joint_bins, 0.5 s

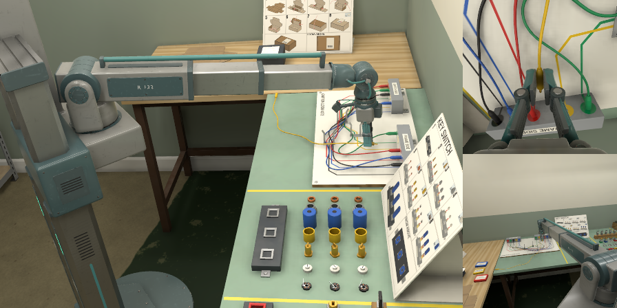R joints 28 83 185 184 -2 -80 24, 788 -397 64, 4 -5 -100, 78 62 0, 9. Torso joints 698. Base. Camera -263 -1523 1005, 38 76 -53, 85 -51 -12

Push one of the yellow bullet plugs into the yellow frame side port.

126 128 146 146 130 129 100 0 128 128 128 128
